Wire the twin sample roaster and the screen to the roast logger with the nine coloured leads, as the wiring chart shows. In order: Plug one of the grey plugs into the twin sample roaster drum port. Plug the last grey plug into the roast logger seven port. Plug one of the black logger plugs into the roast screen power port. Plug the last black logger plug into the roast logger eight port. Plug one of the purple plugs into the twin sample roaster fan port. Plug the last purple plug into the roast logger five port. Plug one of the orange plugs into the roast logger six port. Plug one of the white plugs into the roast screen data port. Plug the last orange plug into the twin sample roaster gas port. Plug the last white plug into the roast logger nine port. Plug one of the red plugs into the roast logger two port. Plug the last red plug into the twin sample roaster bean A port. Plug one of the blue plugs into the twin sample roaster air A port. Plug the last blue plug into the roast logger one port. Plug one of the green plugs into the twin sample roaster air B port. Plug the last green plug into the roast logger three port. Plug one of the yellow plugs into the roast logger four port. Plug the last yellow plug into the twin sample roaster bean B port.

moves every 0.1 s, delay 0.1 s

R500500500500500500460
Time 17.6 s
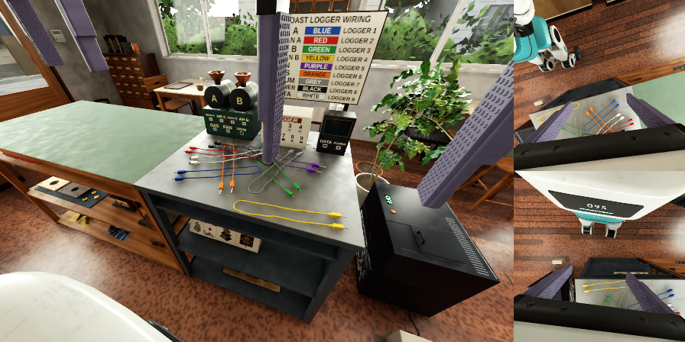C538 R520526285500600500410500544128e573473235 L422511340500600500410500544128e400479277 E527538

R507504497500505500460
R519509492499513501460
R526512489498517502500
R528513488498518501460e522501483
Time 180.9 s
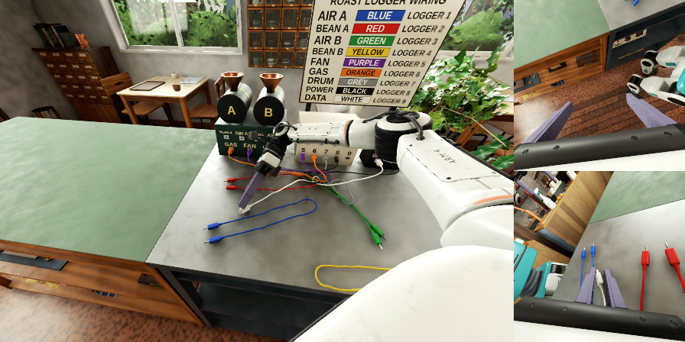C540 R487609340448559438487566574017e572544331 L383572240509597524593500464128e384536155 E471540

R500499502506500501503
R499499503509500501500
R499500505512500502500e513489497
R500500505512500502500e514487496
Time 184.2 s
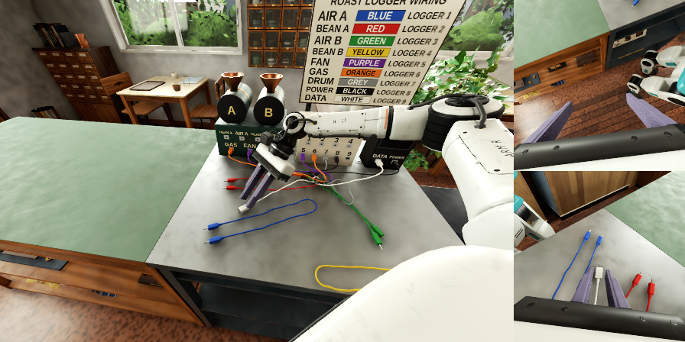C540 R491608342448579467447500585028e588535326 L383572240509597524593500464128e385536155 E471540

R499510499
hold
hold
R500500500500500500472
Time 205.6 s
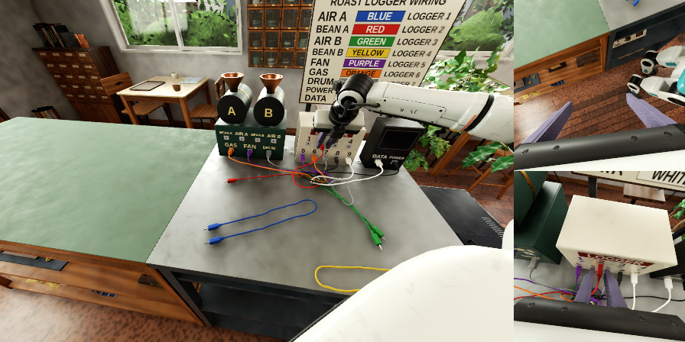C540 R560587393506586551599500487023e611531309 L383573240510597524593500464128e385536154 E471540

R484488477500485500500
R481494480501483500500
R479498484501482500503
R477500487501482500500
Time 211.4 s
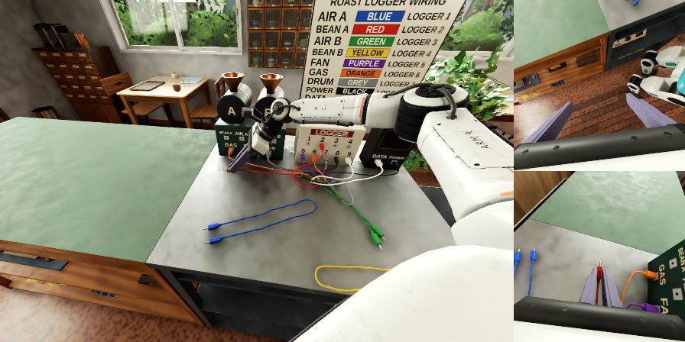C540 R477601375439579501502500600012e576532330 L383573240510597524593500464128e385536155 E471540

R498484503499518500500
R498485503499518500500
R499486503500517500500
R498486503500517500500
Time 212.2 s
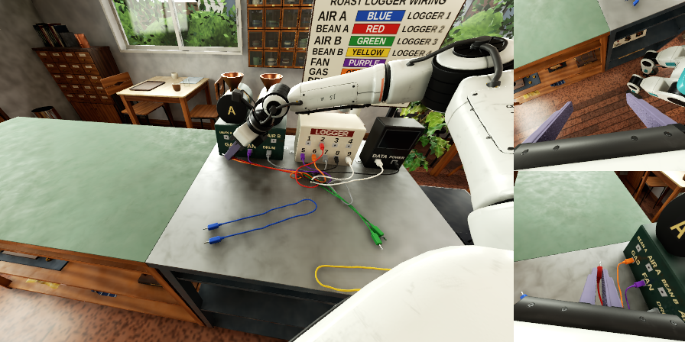C540 R476588378448579533553500585012e578516326 L383572240509597524593500464128e384536155 E471540

R496489506499518500500e488495502
R496491507500518500500e485494502
R495493507501518500500
R494494509501518500500
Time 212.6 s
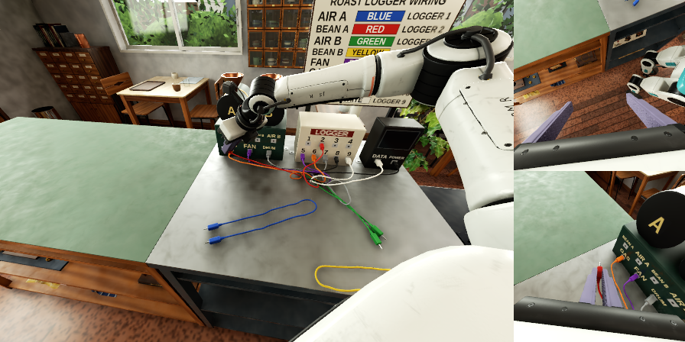C540 R474584381459579545574500567012e572513327 L383572240509597524593500464128e384536155 E471540

R494496510500518500500
R493498511500518500500
R492500512500518500500
R493501513500518500500
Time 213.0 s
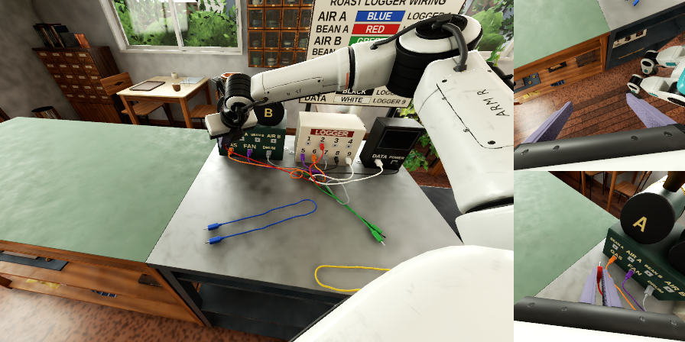C540 R471582386473579555590500545012e561510328 L383572240509597524593500464128e384536155 E471540

R493501513500518500500
R494501513500517501500
R495502513500517500500
R496503514501518500500
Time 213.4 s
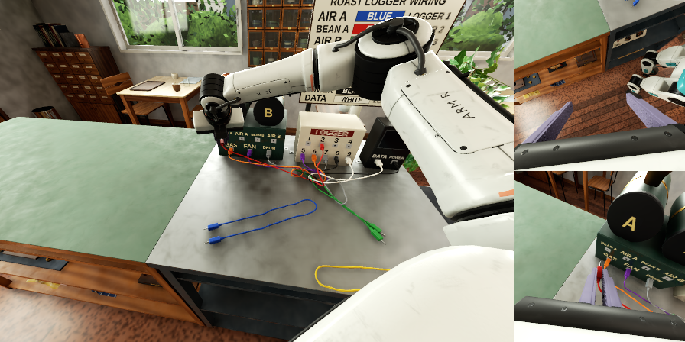C540 R469583392489579560598500519012e547511328 L383572240509597524593500464128e385536155 E471540

R496503514501517500500e466507495
R497506514500516500500e466510494
R498509514500515500500
R499513512501510500500
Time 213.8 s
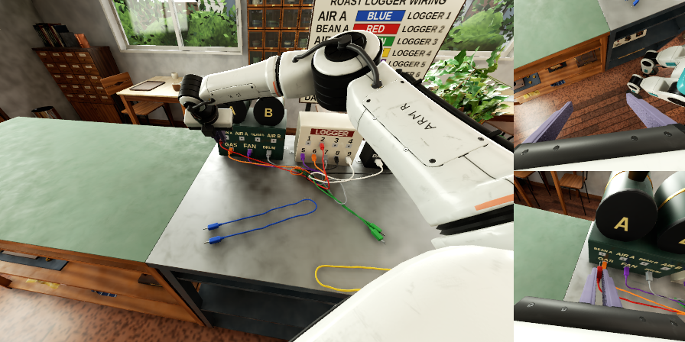C540 R467585398505579560600500493012e532515326 L383572240509597524593500464128e384536155 E471540

R500514509501504500500
R501510506
R500505503
hold
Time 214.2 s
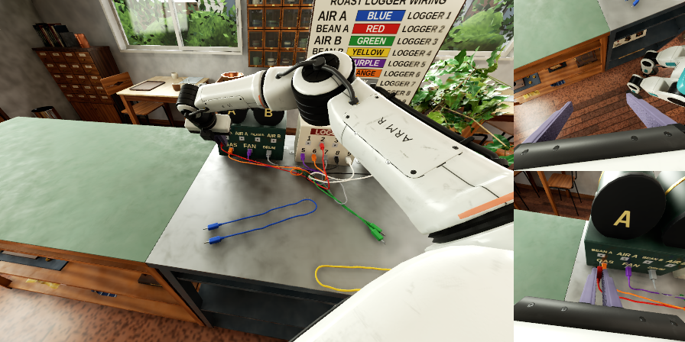C540 R467590402509579561599500486012e526520325 L383572240509597524593500464128e384536155 E471540

hold
hold
R500500500
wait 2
R501500504500501500500
R501500508500502500500
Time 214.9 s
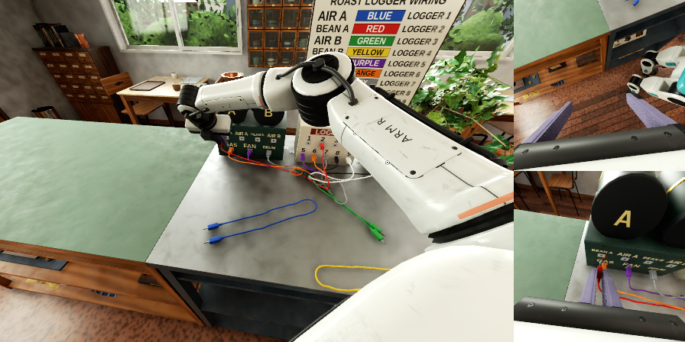C540 R467590402509579561599500486012e526521325 L383572240510597524593500464128e384536155 E471540

R500500508
R501500507
R501499507
R501500507
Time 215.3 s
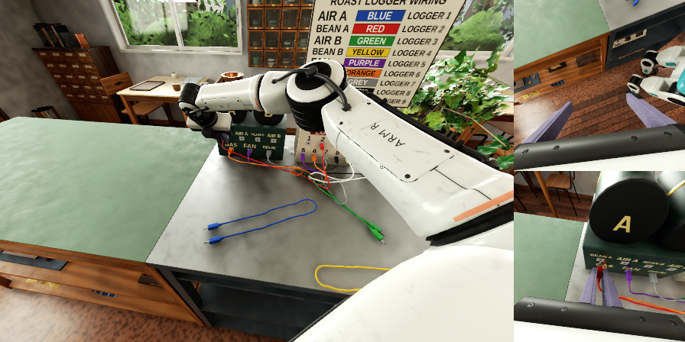C540 R468590405510579560599500485012e524523325 L383572240509597524593500464128e384536155 E471540

R500500506
R501500505
hold
hold
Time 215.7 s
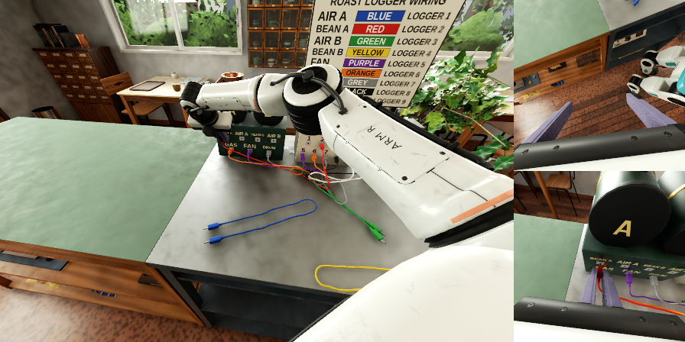C540 R468590407510579560599500485012e523524325 L383572240509597524593500464128e384536155 E471540

R501501507503500500500
R502502511504500500500
R502502513
R503502514
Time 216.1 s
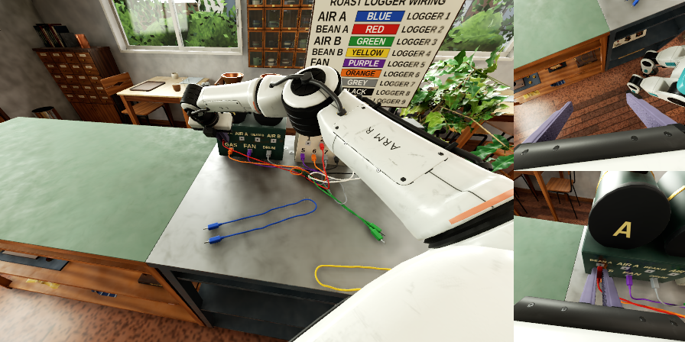C540 R468590409510578562599500485012e522525325 L383572240509597524593500464128e384536155 E471540

R503501514499500500500
R502501510498500500500
R502502510505501500500
R502504510510500500500
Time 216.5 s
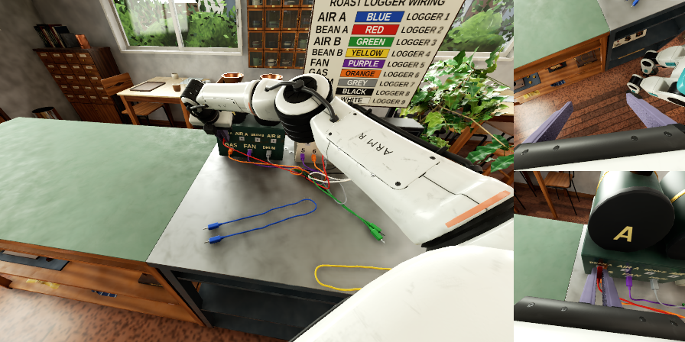C540 R468590410510579560599499484012e520527324 L383572240509597524593500464128e384536155 E471540

R502503510506500500500
R502501510500500501500
R502501510499500501500
hold
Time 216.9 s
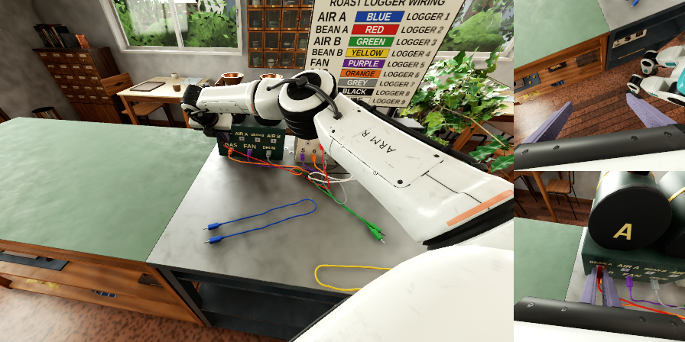C540 R468590410510578562599500484012e521526325 L383572240509597524593500464128e384536155 E471540

hold
R501501504501500500500
R500500499499500500500
R500499498
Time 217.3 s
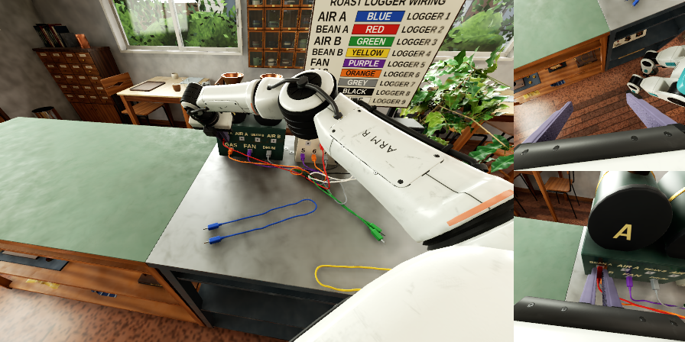C540 R468590410510578562599500484012e521526324 L383572240510597524593500464128e384536155 E471540

R500500498499500501500
hold
R500500498
R500500498499500499511
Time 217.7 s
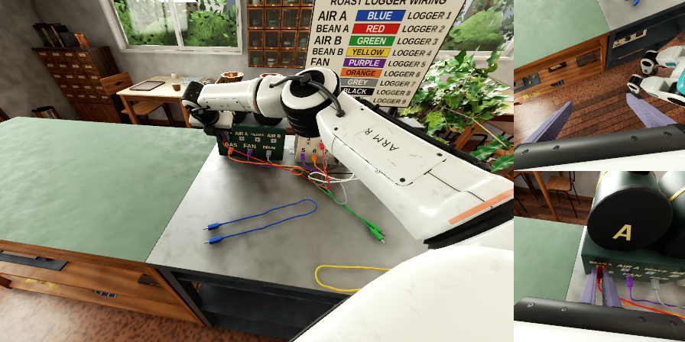C540 R468590409509579561599501484012e522525324 L383572240510597524593500464128e384536155 E471540

hold
hold
hold
hold
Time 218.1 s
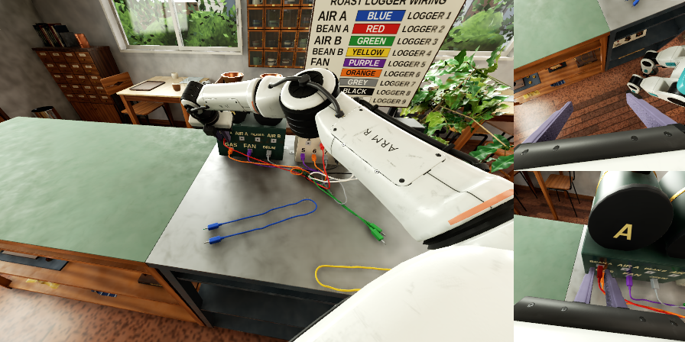C540 R468590409510579560599500485023e522526324 L383572240510597524593500464128e384536155 E471540

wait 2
R499490490500499500500
R498480481500497500500
R500480475501491500500
R502488472500485500500
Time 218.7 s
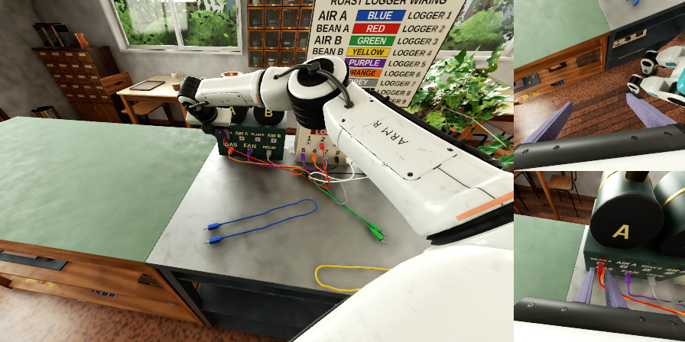C540 R468586405508579561599500487023e525520325 L383572240510597524593500464128e385536155 E471540

R504495472499482500500
R504498473499482500503
R504499474499482500500
R504500475499482500500e534490500
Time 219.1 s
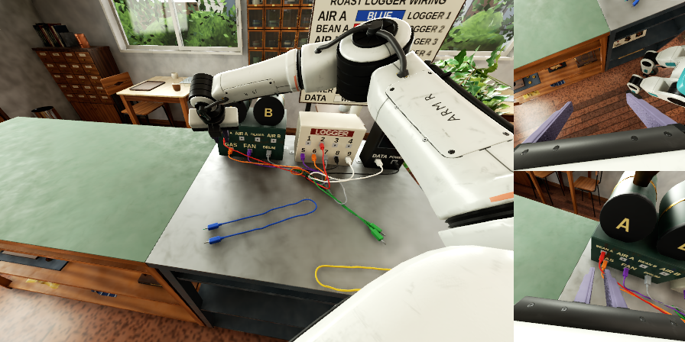C540 R469582393493579562599500512023e542511327 L383572240510597524593500464128e384536155 E471540

R504500475499482500500e532492499
R504500475499482500500e532496499
R505500475499481500500e532499498
R505500475500481500500
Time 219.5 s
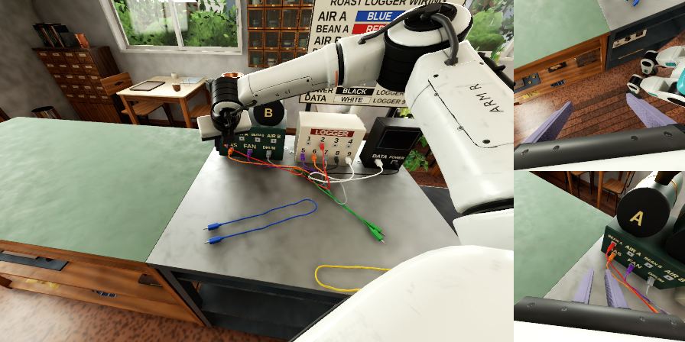C540 R471582381476579557592500539026e557508327 L383572240510597524593500464128e385536155 E471540

R505500475500482500500
R505500476499482500500
R505501475499482500500
R505500475500482500500
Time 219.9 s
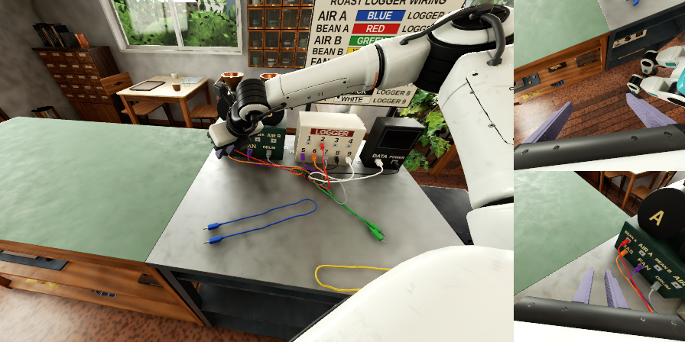C540 R473582370461579548577500564026e571508326 L383572240510597524593500464128e384536155 E471540

R505500475500482500500
R504501476499482500500e521505495
R504502476499482500500e519505495
R505502476500482500500e518507495
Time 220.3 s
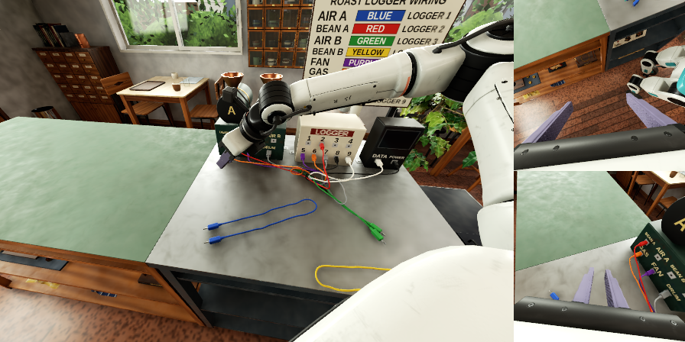C540 R475582359449579535557500582026e582511323 L383572240510597524593500464128e384536155 E471540

R505503476500482500500
R505504477499482500500
R504505478499481500500
R504506478500481500500
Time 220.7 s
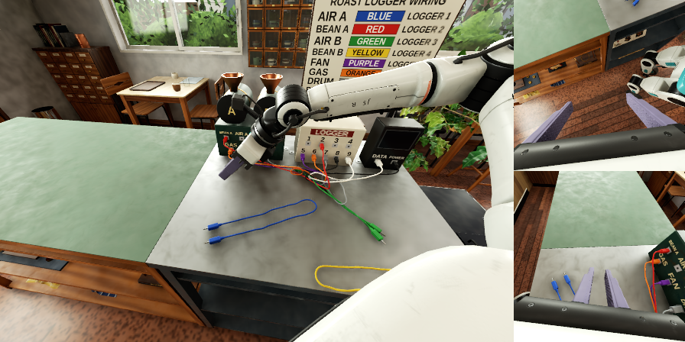C540 R478583348441579520532500595026e589515321 L383572240510597524593500464128e385536155 E471540

R504507479500482500500
R504509480500482500500
R504512482500481499500
R504515483500481500500
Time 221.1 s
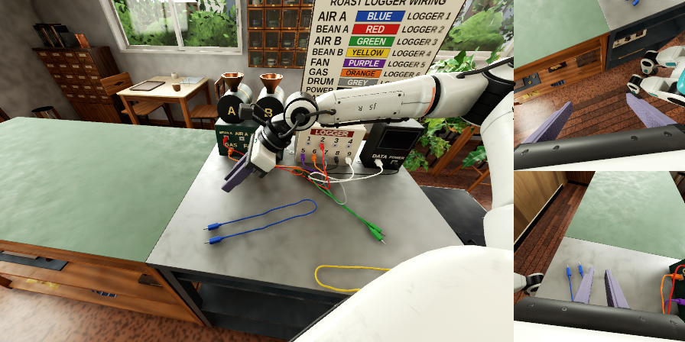C540 R479587339438579503504500600026e593521321 L383572240510597524593500464128e385536155 E471540

R503518485500482500500
R502521487500482500500
R501518489500484500500
R502514492500488500500
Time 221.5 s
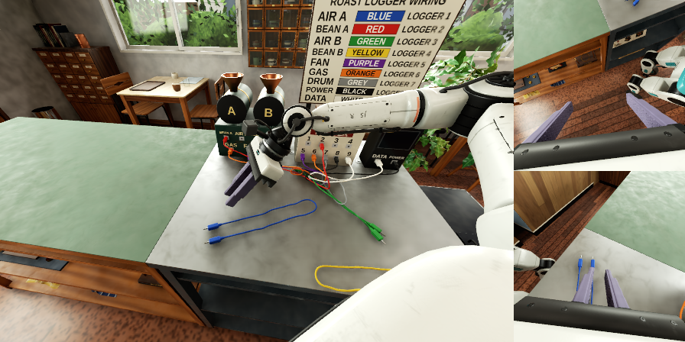C540 R481594332440579485476500597026e592527323 L383572240509597524593500464128e385536155 E471540

R501508495500493500500
R501505497500497500500
R500502499500499500500
hold
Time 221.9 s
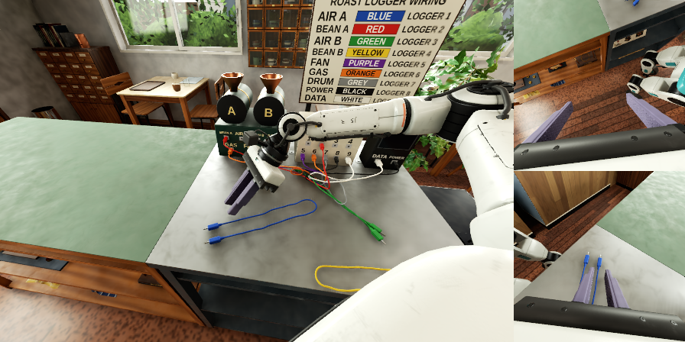C540 R481599330442579478464500593026e590529324 L383572240509597524593500464128e385536155 E471540

hold
hold
R489505496500501500497e491495504
R478511491500502500500
R477515490500503500500
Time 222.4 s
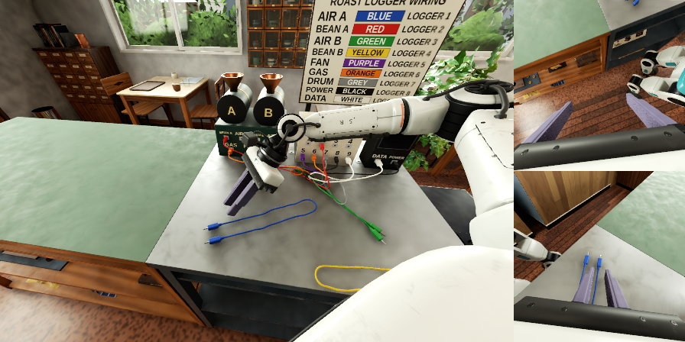C540 R479600329442579478464500593026e588528325 L383572240509597524593500464128e384536155 E471540

R481516492
R487516495500501500500
R492516497500501500500
R495516499
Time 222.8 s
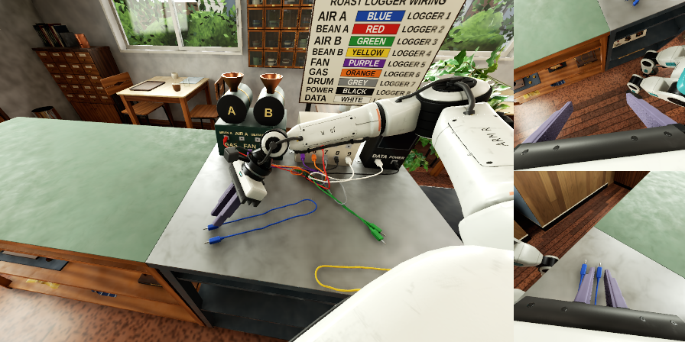C540 R471606325442579479467501594023e580529328 L383572240509597524593500464128e384536155 E471540

R497515499
R498509499
hold
R500500500
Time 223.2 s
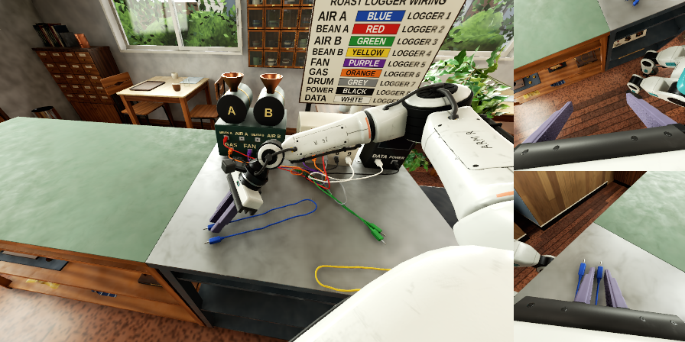C540 R469612325442579480467500595023e577531329 L383572240509597524593500464128e385536155 E471540

R501500500500500500477
hold
R500500500
hold
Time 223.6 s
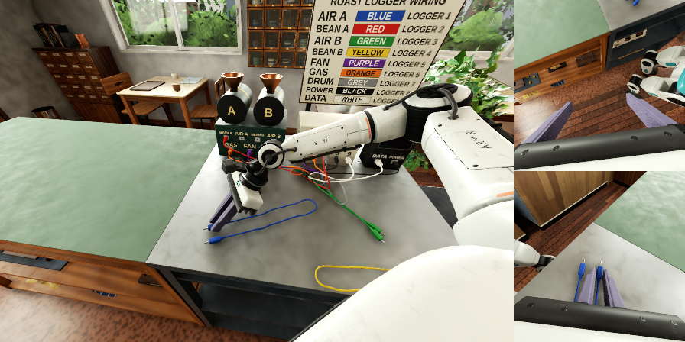C540 R469612325442579480467500595012e578531329 L383572240510597524593500464128e385536155 E471540

hold
hold
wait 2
R502486502500503500500
R504473505500506500500
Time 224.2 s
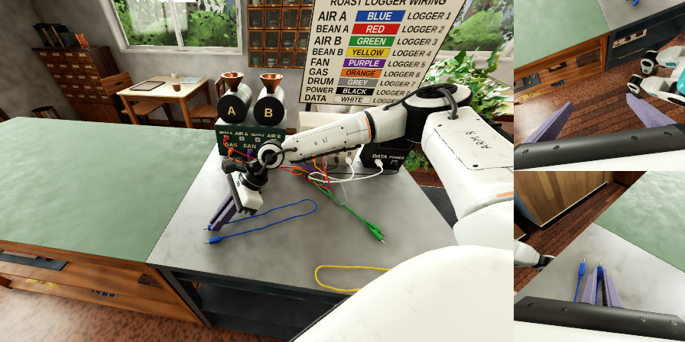C540 R469612325442579480468501595012e578531329 L383572240510597524593500464128e385536155 E471540

R504468508500511500500
R503470509500515500500e509474492
R502472510500518500500
R502474511500519500500
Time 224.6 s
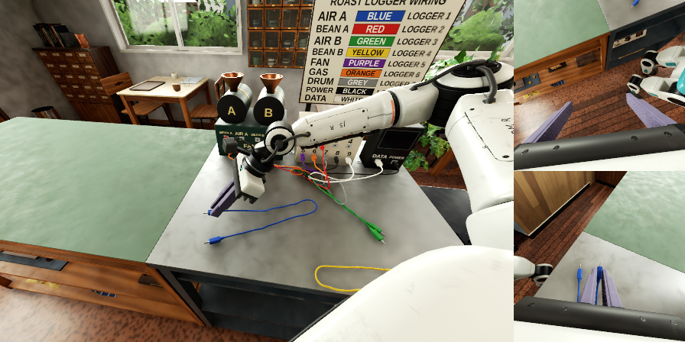C540 R471598329439579492487500599012e582523326 L383572240510597524593500464128e385536155 E471540

R502477512500518500500e505488494
R502480514500518500500e505492495
R503483517500519500500e501490496
R503486519499519500500
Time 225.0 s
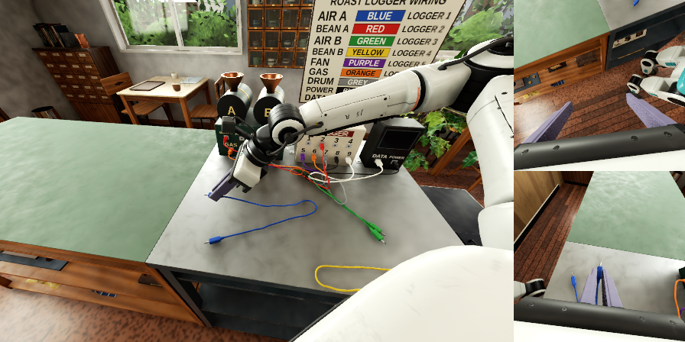C540 R472588334439578510515500599012e585515323 L383572240510597524593500464128e384536155 E471540

R504490520499519500500
R504492522500519499500
R504493523500518499500
R504494524500518500500
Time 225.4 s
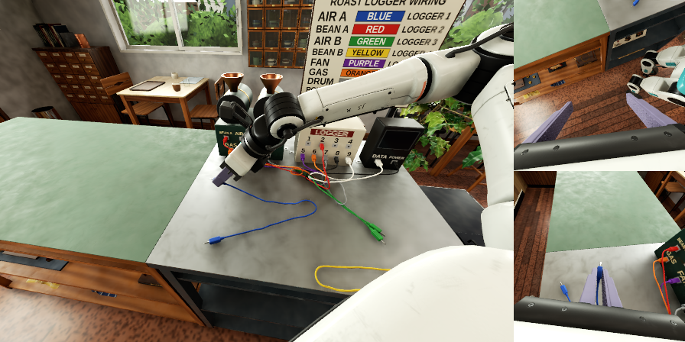C540 R473584344445579526543500590012e584512323 L383572240509597524593500464128e385536155 E471540

R504496525501519500500
R504497526501519500500e487492501
R504498526500518500500e486494502
R505499527500518500500e486495503
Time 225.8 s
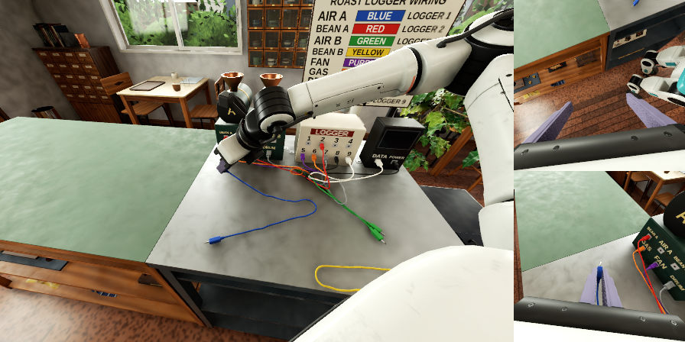C540 R475582355454579541567500575012e579508323 L383572240509597524593500464128e385536155 E471540

R506501527500519500500e484495503
R505501527500519500500
R505500527500518500500
R505500527501518500500
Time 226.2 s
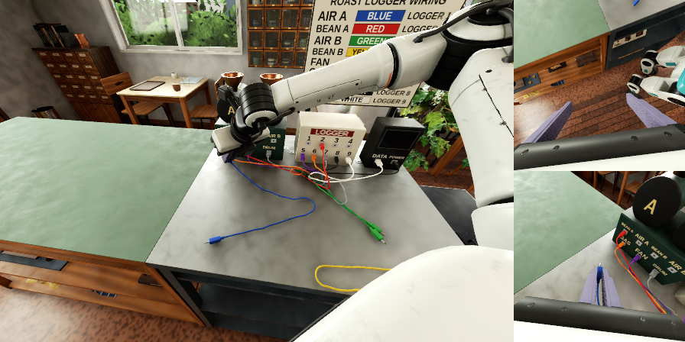C540 R478582367467579552585501553012e572507325 L383572240509597524593500464128e385536155 E471540

R505501527501519500500
R505501527500519500500
R505501527500518500500
R505501527501518500500e474500502
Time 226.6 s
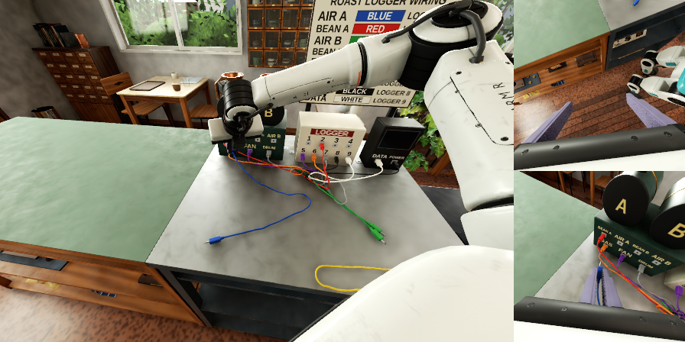C540 R480582379483579559597501526012e563507326 L383572240509597524593500464128e385536155 E471540

R504502527501518500500e472501501
R504504526500518500500
R505506526500517500500
R504509525501515500500
